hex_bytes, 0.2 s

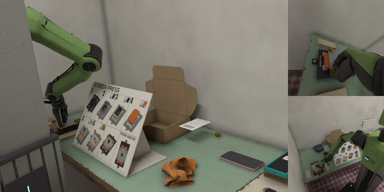R -467 478 1402, 0 100 2, -14 -2 99, 17, tips 15 31 124, 24 63 124, 5 63 124, -10 40 62. Base. Camera 528, -3 26 97, 99 10 0

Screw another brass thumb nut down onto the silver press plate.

7FD8027FC8537F0D4FFB38008008008008008008008008008008037E4800800800
